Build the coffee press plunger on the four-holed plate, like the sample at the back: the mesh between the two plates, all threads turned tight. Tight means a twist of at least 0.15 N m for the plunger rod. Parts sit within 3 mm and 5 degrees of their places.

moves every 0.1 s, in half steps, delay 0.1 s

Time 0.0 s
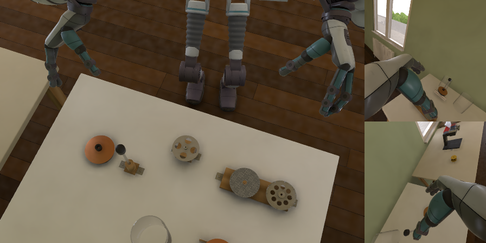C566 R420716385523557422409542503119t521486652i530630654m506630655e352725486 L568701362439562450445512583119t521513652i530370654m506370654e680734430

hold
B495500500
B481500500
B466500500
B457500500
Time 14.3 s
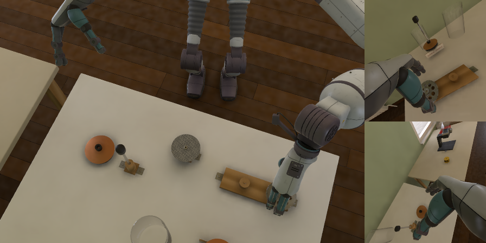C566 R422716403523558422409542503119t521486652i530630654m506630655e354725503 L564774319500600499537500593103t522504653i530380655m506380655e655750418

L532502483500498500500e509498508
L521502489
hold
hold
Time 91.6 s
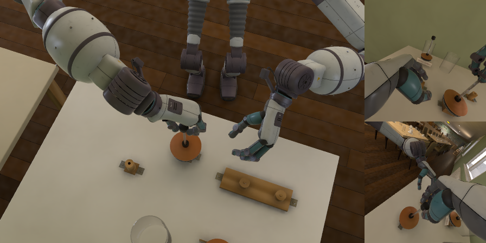C566 R492739356500600500599500487020t515537653i535577655m508578655e394683441 L532765352426566486482500598036t521471653i530414654m506414654e661776435

R500472500t501498500i500502500m500502500
R499454501t502494500i499507500m500506500
R497444503499500501500t503491500i500512500m500509500e499494504
R486452519487500499500t504490500i499512500m501511500e470512524
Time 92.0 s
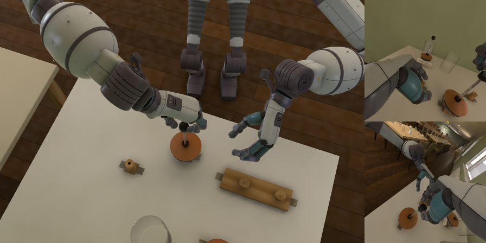C566 R492732356500600499599500487027t517534653i534581655m508582655e394681441 L532765352426566486482500598036t521471653i530414654m506414654e661776435

R470472537476500497500t503489500i499511500m501511500e436534550
R458490551466500494500t502489500i499510500m501511500e416548573
R455496556463500494500e415556580
R457500558463500494500t501495500e420560584
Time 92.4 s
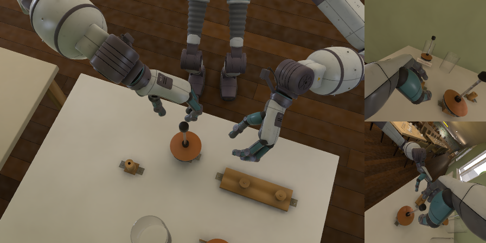C566 R486727363502598481599495487054t520521653i533596655m509596655e384686450 L532765352426566486482500598036t521471653i530414654m506414654e661776435

R459500555461500495500e426556589
R458502553461500495500e435548594
R456502555463498494500
R456502555463498494500e446558599
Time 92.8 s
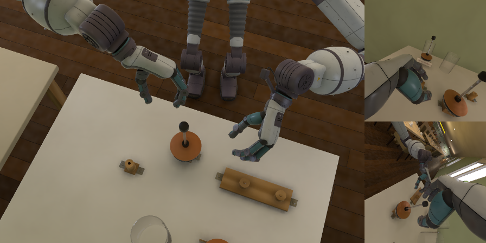C566 R477726375506587452599488489060t521518653i533598654m509598655e366700474 L532765352426566486482500598036t521471653i530414654m506414654e661776435

R458504553464500495500e450570598
R459506549467500495500e462562594
R464506543469500496500e470544594
R471504536474498496500e477534584
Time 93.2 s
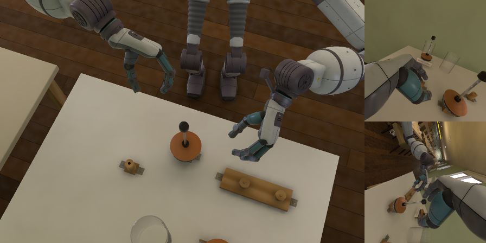C566 R469726383508575434598483492060t521518653i533598654m509598655e358710489 L532764352426566486482500598036t521471653i530414654m506414654e661776435

R478504528480498498500e484532563
R484502518487500499500
R491502510493500499500
R496500504496500499500
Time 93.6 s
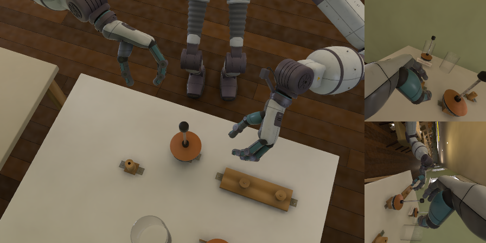C566 R465727388509565424598481495060t521518653i533598654m509598655e355716504 L532765352426566486482500598036t521471653i530414654m506414654e661776435

hold
hold
hold
hold
